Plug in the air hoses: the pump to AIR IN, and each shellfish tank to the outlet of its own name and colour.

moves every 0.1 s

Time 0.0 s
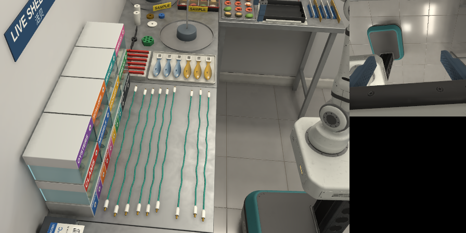C546 R580681558499600499503501600110e639633489

hold
B503500499
B511500497
B521500493
B531500489
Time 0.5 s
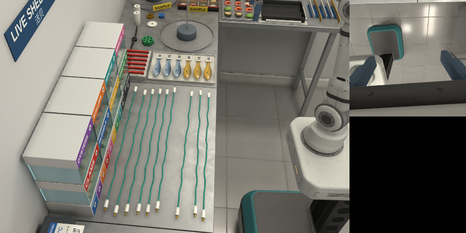C546 R574680559499600499503501600110e635633489

B538499484
B543499481
B545499480
B544499480
B539499481
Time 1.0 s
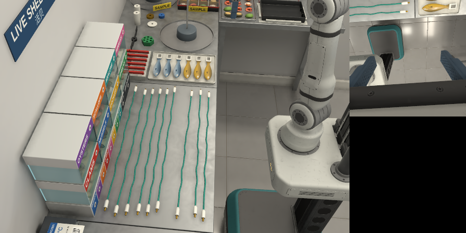C546 R554681564499600499507501600110e613633491

B532498484
B523498488
B513497494
hold
hold
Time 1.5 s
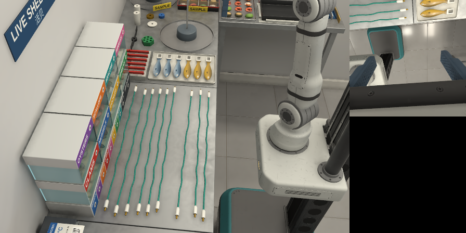C546 R549681566499600499510501599110e603633492

hold
hold
B500500500
R501503500e500504500
R500509500e500510500
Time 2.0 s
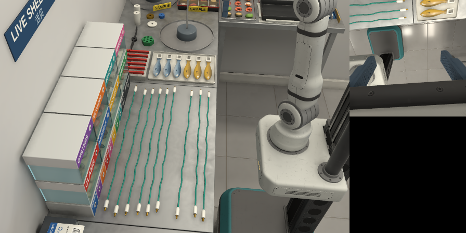C546 R549682566499600499510501599110e603633492

R500516500e500516500
R500521500e500520500
R500526500e500521500
R500525500e500521500
R500521500e500521500
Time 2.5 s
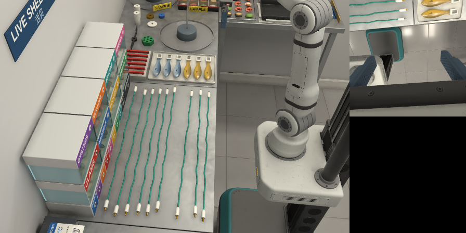C546 R549694566499600499510501599110e603643492

R500520500e500521500
R500520500e500521500
R500521500e500521500
R500520500e500521500
R500520500e500521500
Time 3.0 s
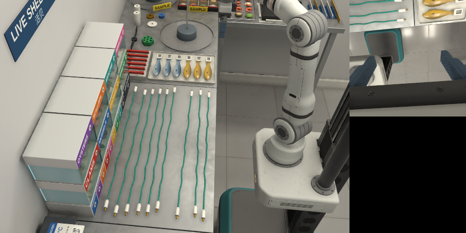C546 R549705566499600499510501599110e603655492

R500521500e500521500
R500520500e500521500
R500521500e500521500
R500520500e500521500
R500520500e500521500
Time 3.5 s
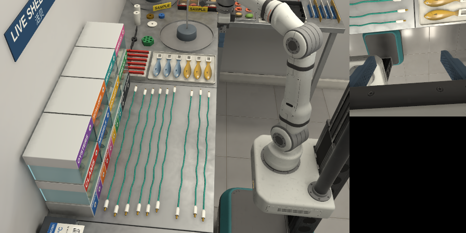C546 R549717566499600499510501599110e603666492

R500517500e500521500
R500512500e500518500
hold
hold
hold
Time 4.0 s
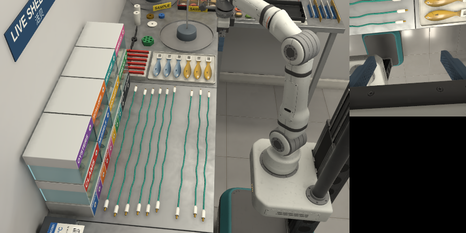C546 R549721566499600499510501599110e603673492

hold
hold
R491505486500498501500
R480510471500496502493
R472513460500494504500
R469515458500493505483
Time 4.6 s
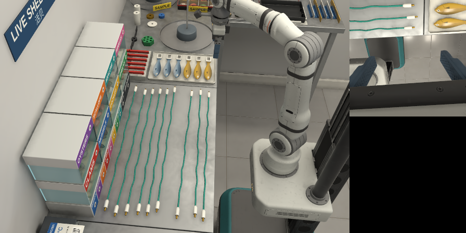C546 R541724556496600499505501600105e605672487

R468516456500492506500
R467517455499491507487
R467517455499490507500
R467517456499490507488
R467517455499490508500
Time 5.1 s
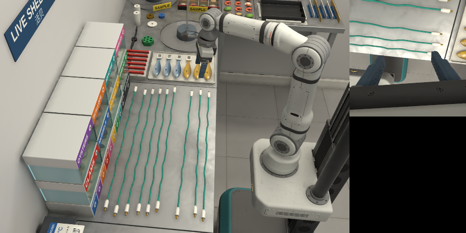C546 R524734532486599497488501599074e608672481

R467518455498490508488
R467518455497489508500
R466518455497489508488
R467518455497490508500
R467518455497490508488
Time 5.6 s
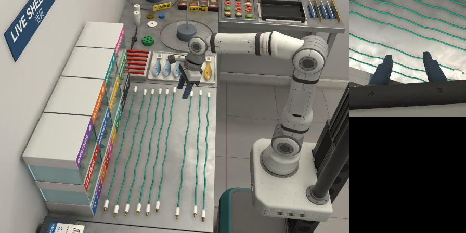C546 R506743508473596490469501595051e607672480

R467518455497490507500
R468518455497490507494
R468518454497490507500
R468517454497490507500
R467517454496490507500
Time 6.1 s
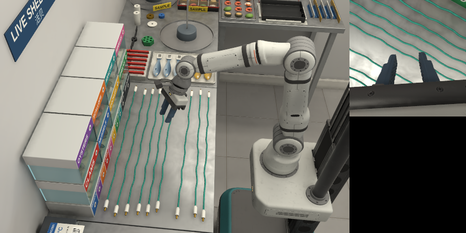C546 R489753483464591480452501588037e597673481

R467517455496490506500
R468517455496491506500
R468517454496491506500
R468517454496491506500
R468517454496492505500
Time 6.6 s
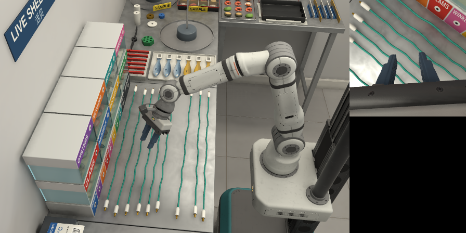C546 R472762459460586467438501578037e581677478

R468517454496492505500
R469517454496492505500
R469517454497493504500
R469517454497493504500
R469518455497493504500
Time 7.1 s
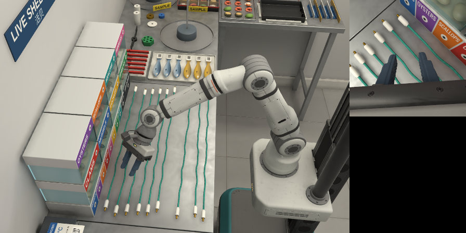C546 R456771434459580457428500569037e563685471

R470519457496494503500
R473519461497495503500
R478518468498496502500
R487511482
R495504494499499501500
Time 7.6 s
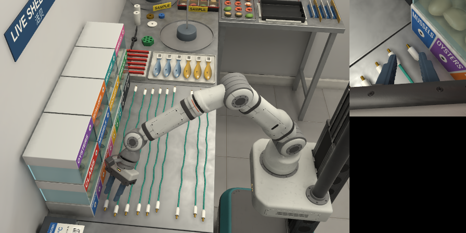C546 R443780416460577451422500563037e549696463

hold
hold
R495505499500499500500
R491511497
R490516496500498500500
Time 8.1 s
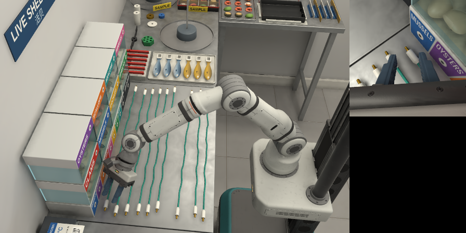C546 R441783415460577450421500562037e546698463

R492516497
R496514499
R498512500
R500508500
R500505500
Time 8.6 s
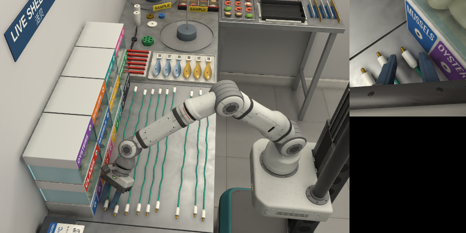C546 R439790415461577449421500561037e542702462

hold
hold
R501499500500500500463
hold
hold
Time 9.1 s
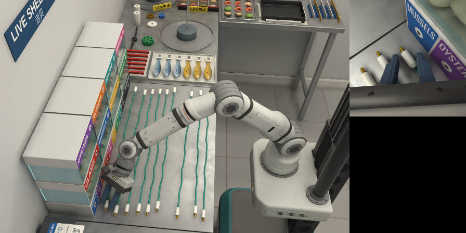C546 R439790415461577449421500561024e542702462

R500500500
hold
hold
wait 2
R500501500500500500509
hold
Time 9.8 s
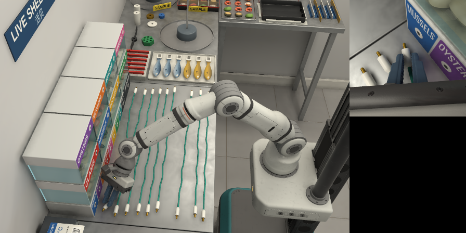C546 R439790415461576449421500561013e542702462

hold
hold
hold
hold
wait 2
R500500499500500500510
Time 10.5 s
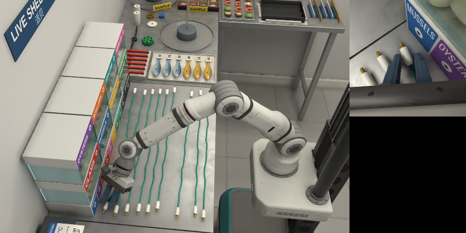C546 R439790415461577449421500561022e542702462

R499500498
R499501497500502500500
R499501495500503500500
R499501495500503500500
R499501497500502500500
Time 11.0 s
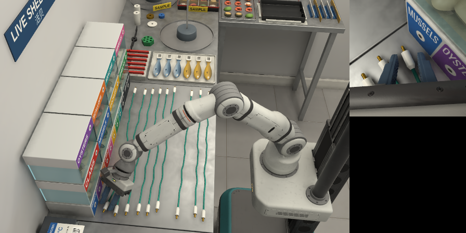C546 R438791413459577451423500564032e542703461

hold
hold
R500500499500500500468
hold
hold
hold
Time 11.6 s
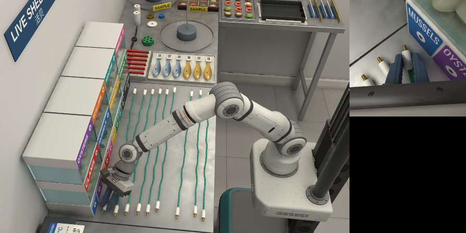C546 R438791412459577451423500564014e542703461

hold
hold
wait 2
R507491500500504500500
R515482499500508500500
R524476499500512500500
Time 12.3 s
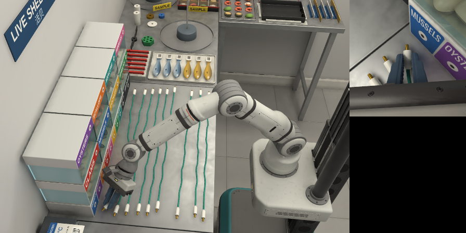C546 R441787412456577453427500568013e546699460

R528478502500516500500
R529480507500518500500
R529482513500518500500
R525488520500518500500
R520494526500518500500
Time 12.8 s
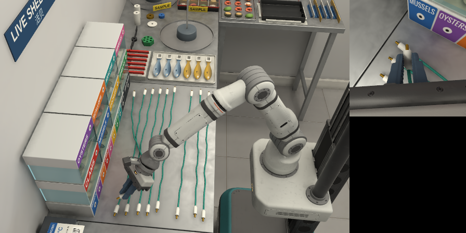C546 R456778418443576469452500588013e564686461

R511501528499518500500
R504505529499518500500
R497508528500517499500
R493510526500517499500
R487511524500518500500
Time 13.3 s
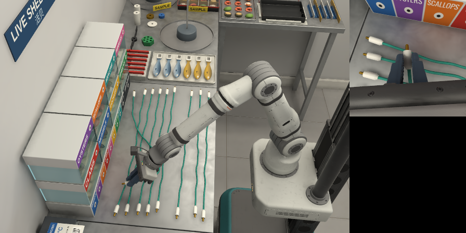C546 R458781433437577488483501598013e567684463

R483511522500519500500
R479510519501517500500
R476509515501514500500
R483506509500509500500
hold
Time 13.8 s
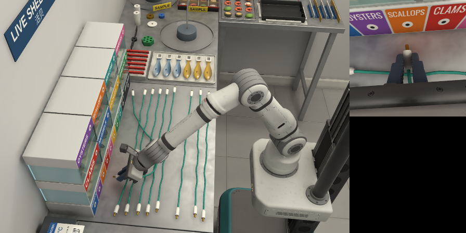C546 R448786441437577506510500600013e558689461

R500499500500500501500
hold
R500500500
hold
R493498502
